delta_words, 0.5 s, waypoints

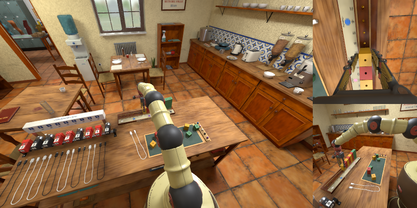R -132 850 835, 0 100 1, -25 -1 97, 46. Base. Camera 947, 0 69 73, 100 0 0

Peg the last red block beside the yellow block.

R up 41 near 1 tipaway 0 open 12 B500500500
